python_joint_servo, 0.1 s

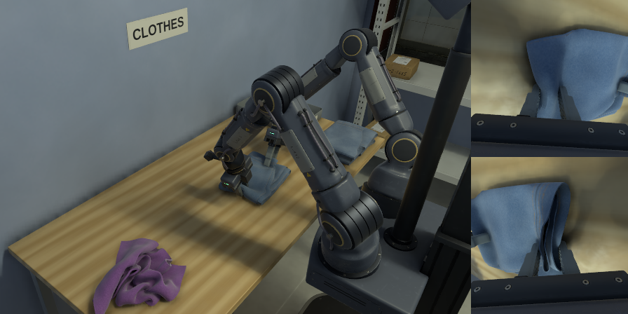R joints -8 42 -15 99 27 46 -27, 472 -118 22, -4 48 -88, 6 -87 -48, 28. L joints -19 42 -15 104 23 35 -7, 462 61 21, 2 -39 -92, 7 -92 39, 27. Torso joints 460. Base. Camera -137 951 842, 48 -68 -55, -80 -60 3
right.servo_j([-0.147, 0.730, -0.267, 1.736, 0.465, 0.799, -0.463])
right.gripper.move(0.028)
left.servo_j([-0.328, 0.736, -0.254, 1.821, 0.393, 0.605, -0.119])
left.gripper.move(0.027)
torso.move(0.460)
base.move(0.000, 0.000, 0.000)

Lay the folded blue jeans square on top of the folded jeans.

right.servo_j([-0.099, 0.736, -0.229, 1.734, 0.502, 0.808, -0.510])
right.gripper.move(0.025)
left.servo_j([-0.255, 0.733, -0.194, 1.825, 0.438, 0.600, -0.186])
left.gripper.move(0.024)
